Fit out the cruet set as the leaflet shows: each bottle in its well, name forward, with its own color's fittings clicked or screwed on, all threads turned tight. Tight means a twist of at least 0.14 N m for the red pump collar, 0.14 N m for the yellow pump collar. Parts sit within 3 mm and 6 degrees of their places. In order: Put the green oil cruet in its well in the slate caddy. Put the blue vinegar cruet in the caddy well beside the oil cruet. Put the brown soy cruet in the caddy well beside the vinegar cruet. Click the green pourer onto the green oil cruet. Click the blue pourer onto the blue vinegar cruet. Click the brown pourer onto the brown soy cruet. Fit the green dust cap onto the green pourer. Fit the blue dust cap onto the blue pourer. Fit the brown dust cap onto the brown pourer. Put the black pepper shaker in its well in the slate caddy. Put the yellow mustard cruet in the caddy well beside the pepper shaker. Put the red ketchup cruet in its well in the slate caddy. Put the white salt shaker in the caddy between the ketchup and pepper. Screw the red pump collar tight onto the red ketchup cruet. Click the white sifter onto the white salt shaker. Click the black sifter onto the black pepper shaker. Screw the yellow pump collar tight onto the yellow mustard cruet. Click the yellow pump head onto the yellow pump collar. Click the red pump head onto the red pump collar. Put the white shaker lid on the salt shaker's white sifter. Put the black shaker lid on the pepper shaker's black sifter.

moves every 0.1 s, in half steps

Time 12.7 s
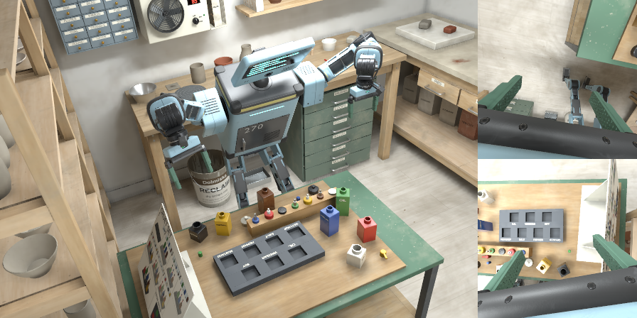C535 R448708517526591467422500438110e412687606 L610742659500600500408500462110e627695731

B526539547
B526538546
B526538544
B525536542
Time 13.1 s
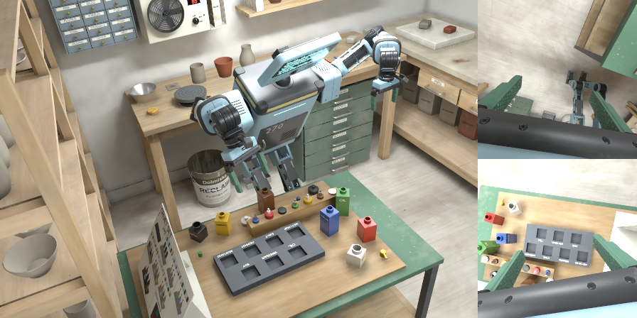C535 R495708509530591471431500428110e447687593 L636742672500600500414500450110e642695746

B523533540
B521530537
B519526532
B516523528
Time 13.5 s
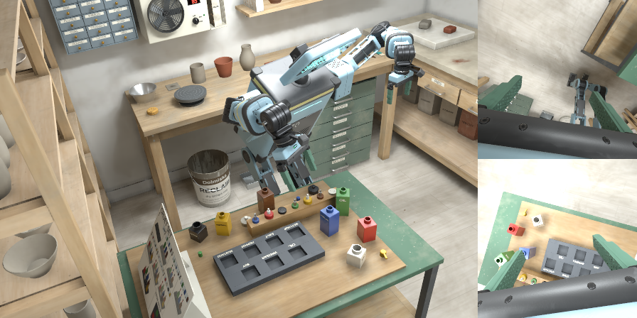C535 R531708508533591474439500421110e476687585 L654742684500600500419500441110e653695759

B513519523
B510514517
B507509511
B503504505
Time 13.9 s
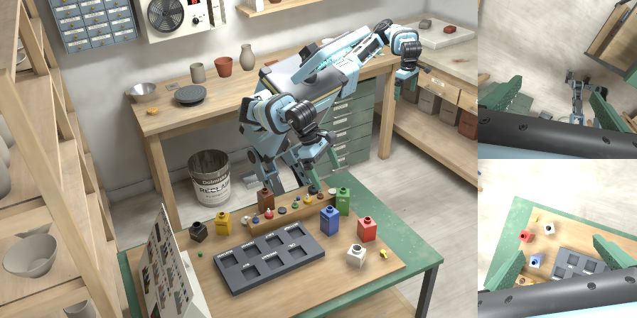C535 R547708508534591476443500418110e491687583 L662742690500600500422500437110e658695766

hold
hold
hold
hold
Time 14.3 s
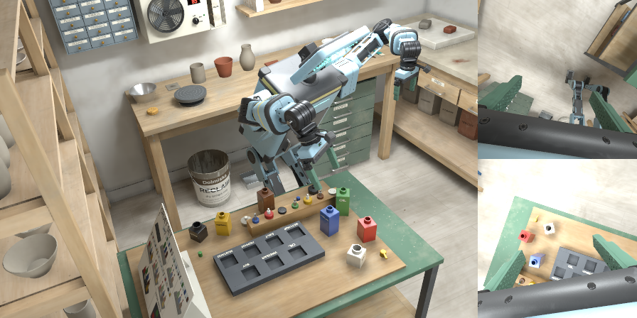C535 R546708508535591476443500418110e491687583 L661742690500600500422500437110e658694766

hold
E488500
E462499
E428498
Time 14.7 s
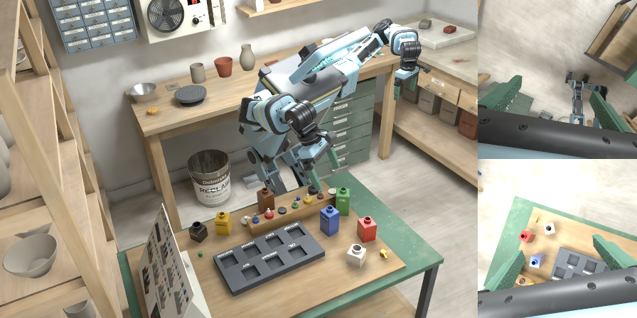C535 R547708508535591476443500418110e491687583 L661742690500600500422500437110e658694766

E397498
E379498
E379498
E397498
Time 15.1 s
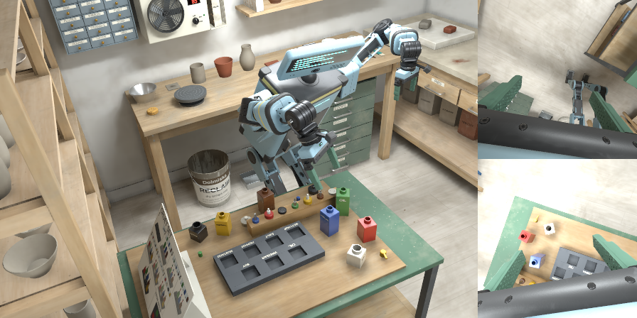C535 R547708508535591476443500418110e491687583 L662742690500600500422500437110e658694767

E431498
hold
hold
hold
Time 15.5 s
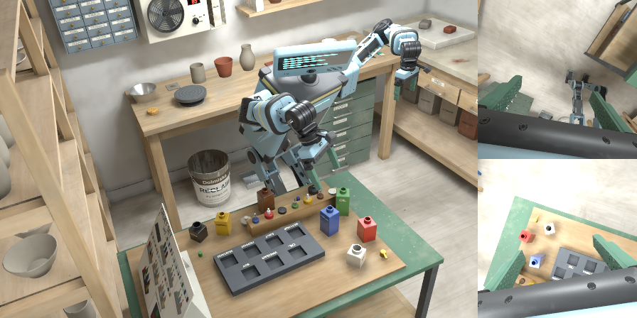C535 R547708508535591476443500418110e491687583 L662742690500600500422500437110e658694767

hold
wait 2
R512518526502478504460
R523540556504452510460
R533558581506432514463
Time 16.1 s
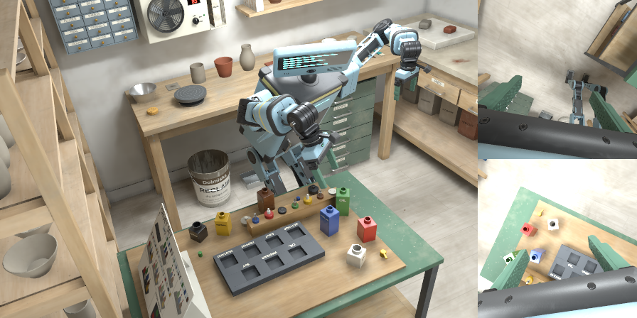C535 R549712514535592483457499410089e488688582 L662742690500600500422500437110e658694767

R538566593506422516500
R538574597504418518500
R536576597502418518500
R536578593498420516500
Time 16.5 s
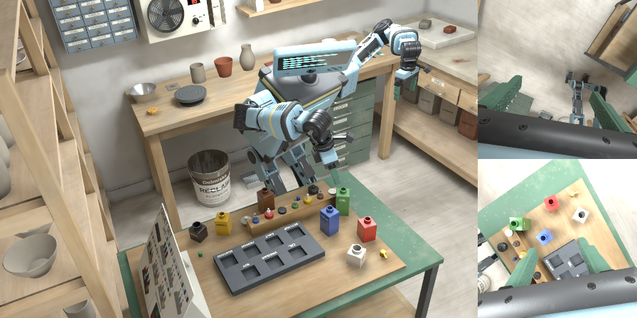C535 R557727534526597504515500401066e485691581 L662742690500600500422500437110e658694767

R535580589496422516500
R533580585494424514500
R535582583492424514500
R535584581490426512500
